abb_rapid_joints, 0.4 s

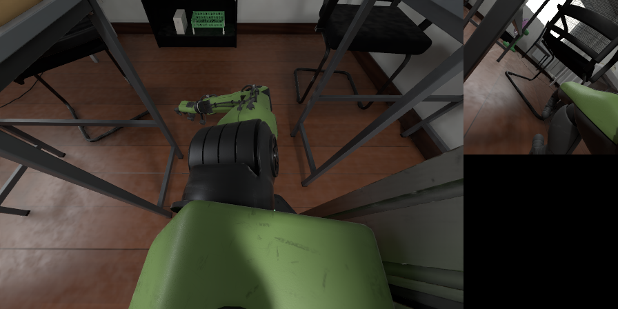R joints -22 62 64 13 59, 408 -630 197, 40 -17 -90, 90 -10 42, 17, tips 17 23 107, 17 68 108, 6 43 74, -10 40 66. Torso joints 106. Base. Head -82 60. Camera 59 -66 844, 7 -49 -87, -99 -14 0
MoveAbsJ [-22.2,61.5,64.2,12.7,59.4], vmax, fine, tool0;
g_MoveTo 17.3;
Set_thumb [17.0,23.3,106.6];
Set_index [17.5,68.2,107.8];
Set_middle [5.7,43.1,74.5];
Set_ring [-9.9,40.5,65.7];
Set_torso [106.4];
Set_base [0.0,0.0,0.0];
Set_head [-81.8,60.5];

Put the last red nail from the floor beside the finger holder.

MoveAbsJ [-15.7,50.9,64.9,-6.8,54.8], vmax, fine, tool0;
g_MoveTo 11.8;
Set_thumb [17.0,26.2,105.6];
Set_index [17.0,66.0,106.8];
Set_middle [6.2,43.5,73.2];
Set_ring [-9.9,40.0,65.2];
Set_base [0.1,0.0,0.0];
Set_head [-81.6,60.5];
